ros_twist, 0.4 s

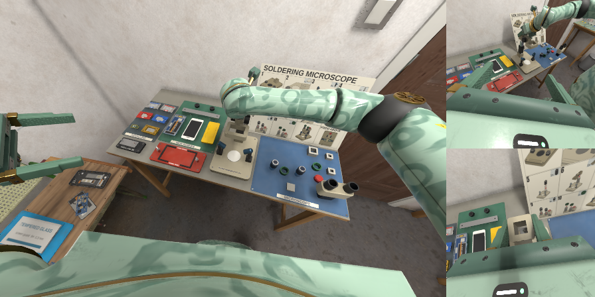R 597 -22 963, 72 -13 -68, -18 -98 -1, 44. L 301 331 1097, 60 -70 -38, -78 -62 -10, 110. Base. Camera 150 8 1330, 56 6 -82, 11 -99 0

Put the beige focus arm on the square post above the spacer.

right_twist: {linear: {x: 0.001, y: -0.003, z: -0.022}, angular: {x: -0.01, y: 0.02, z: -0.01}}
right_gripper: {position: 0.034}
left_twist: {linear: {x: 0.000, y: 0.000, z: 0.000}, angular: {x: 0.00, y: 0.00, z: 0.00}}
left_gripper: {position: 0.110}
cmd_vel: {linear: {x: 0.000, y: 0.000}, angular: {z: 0.000}}
